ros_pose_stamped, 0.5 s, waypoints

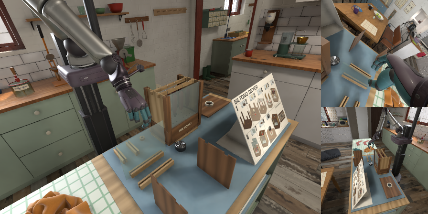R 537 25 253, 0 0 -100, 100 1 0, 35, tips 15 22 124, 24 72 125, 6 72 126, -10 41 66, -21 39 59. Base. Camera 969 -214 597, -68 53 -51, 65 76 -8
pose: {position: {x: 0.5369, y: 0.0246, z: 0.2534}, orientation: {x: -0.703, y: -0.711, z: -0.003, w: 0.001}}
gripper: {position: 0.0349}
thumb: {thumb_x: 0.0147, thumb_y: 0.0218, thumb_z: 0.1244}
index: {index_x: 0.0238, index_y: 0.0716, index_z: 0.1253}
middle: {middle_x: 0.0060, middle_y: 0.0717, middle_z: 0.1256}
ring: {ring_x: -0.0095, ring_y: 0.0405, ring_z: 0.0656}
little: {little_x: -0.0213, little_y: 0.0388, little_z: 0.0594}
base: {forward: 0.0000, left: 0.0000, turn_left: 0.000}

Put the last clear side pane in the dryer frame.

pose: {position: {x: 0.5372, y: 0.0125, z: 0.2271}, orientation: {x: -0.707, y: -0.707, z: -0.001, w: 0.001}}
gripper: {position: 0.0351}
thumb: {thumb_x: 0.0147, thumb_y: 0.0212, thumb_z: 0.1241}
middle: {middle_x: 0.0060, middle_y: 0.0717, middle_z: 0.1257}
ring: {ring_x: -0.0096, ring_y: 0.0406, ring_z: 0.0657}
little: {little_x: -0.0211, little_y: 0.0390, little_z: 0.0586}
base: {forward: 0.0001, left: 0.0002, turn_left: 0.000}
